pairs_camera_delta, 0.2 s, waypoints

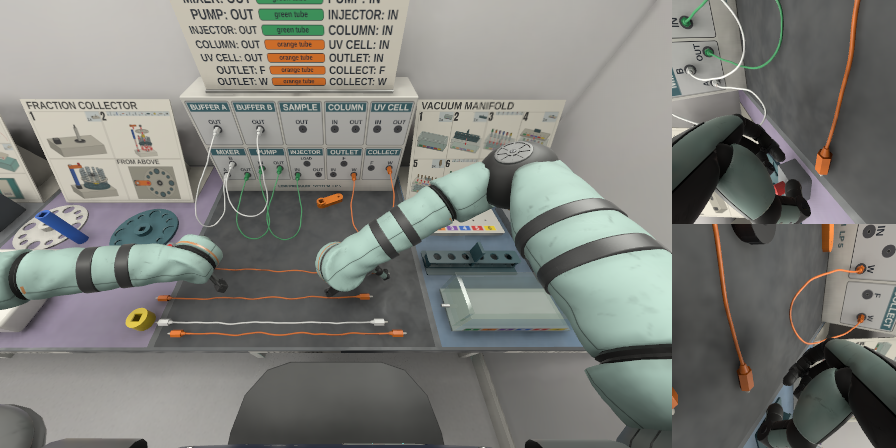R 127 105 552, 70 53 47, 4 -69 72, 13, tips 14 21 90, 14 58 91, 5 37 62. L -366 89 566, -71 49 51, -4 69 -72, 13, tips 14 -21 91, 14 -58 92, 5 -36 62. Base. Head 0 46. Camera 1392, 0 -62 -78

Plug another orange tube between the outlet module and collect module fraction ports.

R: position x=+0 y=+0 z=+1 thumb thumb_x=+1 thumb_y=+0 thumb_z=+0 index index_x=+0 index_y=+0 index_z=-1 middle middle_x=+0 middle_y=+0 middle_z=+0 | L: position x=+0 y=+0 z=+1 rotation rx=+0.0 ry=+0.0 rz=+0.0 grip=+1 thumb thumb_x=+1 thumb_y=+0 thumb_z=-1 middle middle_x=+0 middle_y=+0 middle_z=+0 | base forward=+0 left=+0 turn_left=+0.0
